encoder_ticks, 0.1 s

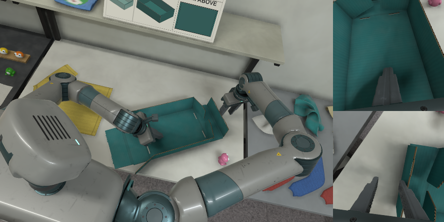R joints 107 55 -121 87 -79 70 -9, 649 -443 817, 5 3 -100, -60 80 0, 49. L joints 62 6 -85 124 -144 87 56, 444 -181 780, 35 -47 -81, -80 -60 0, 0. Torso joints 590. Base. Camera -39 -209 1745, 54 3 -84, 28 -95 14
3261,2675,674,3042,1146,2845,1949,49,2756,2120,1079,3460,413,3034,2690,0,590,0,0,2048

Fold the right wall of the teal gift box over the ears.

3272,2667,673,3057,1147,2866,1971,50,2754,2120,1075,3453,412,3032,2688,0,590,0,0,2048
